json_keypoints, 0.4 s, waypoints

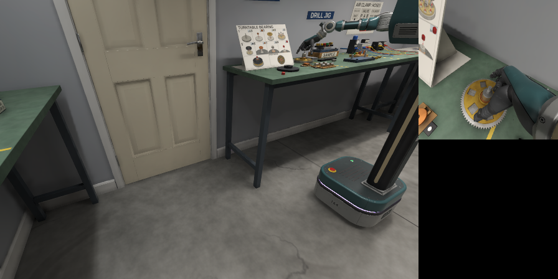R 701 -93 920, -10 42 -90, 97 22 0, 71, tips 16 -11 123, 15 105 124, 6 44 75, -10 40 66, -21 39 60. Base. Camera -437 1315 1100, 78 -38 -50, -45 -89 -2
{"arm": {"points": [713.1, -142.8, 1028.3, 657.2, -103.2, 919.8, 745.6, -82.9, 919.7], "thumb": [16.1, -11.5, 123.3], "index": [14.8, 104.8, 123.8], "middle": [6.1, 43.6, 74.6], "ring": [-9.7, 40.0, 65.7], "little": [-21.5, 39.0, 59.7]}, "base": [0.0, 0.0, 0.000]}

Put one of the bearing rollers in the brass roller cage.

{"arm": {"points": [711.0, -143.0, 1051.4, 654.5, -103.5, 942.9, 744.2, -82.9, 942.7], "thumb": [15.3, -11.9, 123.3], "index": [14.8, 105.2, 123.6], "middle": [6.0, 43.3, 74.8], "little": [-21.3, 39.0, 59.0]}}
